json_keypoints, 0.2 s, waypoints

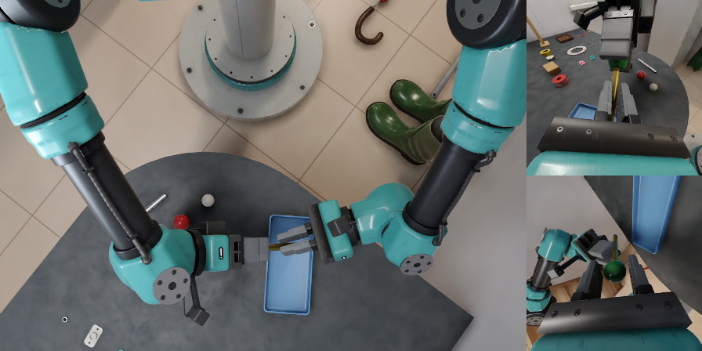R 695 3 961, 1 83 -56, 0 -56 -83, 42. L 690 62 936, 24 -96 -14, -94 -19 -28, 11. Camera 651 25 1759, -10 0 -100, 4 100 0
{"right": {"points": [694.5, -96.5, 1027.6, 695.3, 20.5, 986.5, 695.5, -14.3, 934.8]}, "left": {"points": [661.5, 177.2, 953.6, 675.5, 59.0, 932.0, 704.8, 65.0, 940.5]}}

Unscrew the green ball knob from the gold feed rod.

{"right": {"points": [693.8, -96.3, 1027.8, 696.9, 15.3, 978.6, 693.5, -9.5, 942.0]}, "left": {"points": [662.1, 177.9, 953.3, 681.0, 60.6, 933.4, 699.8, 64.4, 938.9]}}
